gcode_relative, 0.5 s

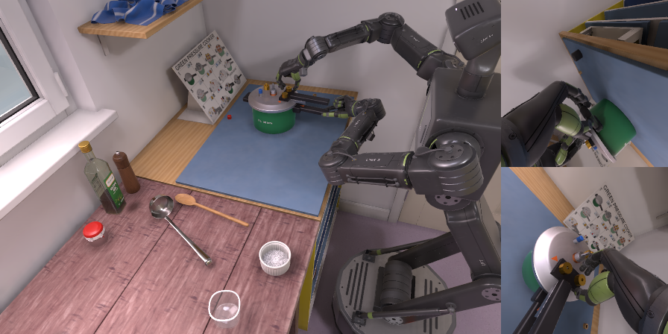R 586 -292 187, 5 -25 -97, 100 -3 6, 34, tips 15 22 124, 24 73 125, 7 71 125, -10 41 63, -21 39 58. L 419 -254 114, 95 2 -30, 7 96 27, 23, tips 15 -27 124, 24 -64 125, 6 -66 125, -10 -43 56, -22 -42 51. Base. Camera 230 899 877, 32 -67 -67, -93 -37 -7

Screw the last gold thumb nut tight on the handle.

T1 G91 G1 X1.1 Y-1.2 Z5.1 A11.0 B2.6 C0.6 S33.2
T1 M100 (ring) 0.0 -0.1 1.1
T1 M100 (little) -0.4 0.7 1.5
T2 G91 G1 X0.0 Y0.0 Z0.0 A0.0 B0.0 C0.0 S8.0
